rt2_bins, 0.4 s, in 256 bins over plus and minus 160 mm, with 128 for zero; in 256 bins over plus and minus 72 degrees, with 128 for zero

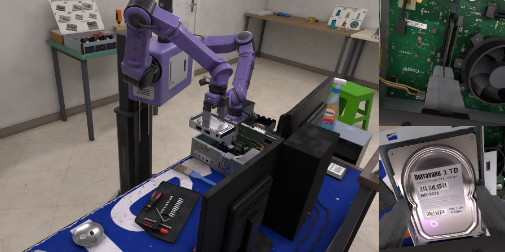R 390 -200 973, 0 0 -100, 30 95 0, 89. L 433 -22 813, 4 -1 -100, -30 -95 -1, 1. Base. Camera 706 -1216 1532, -33 81 -49, 91 42 7

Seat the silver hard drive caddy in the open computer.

0 128 128 128 128 128 128 0 128 129 127 128 128 128 255 128 128 128
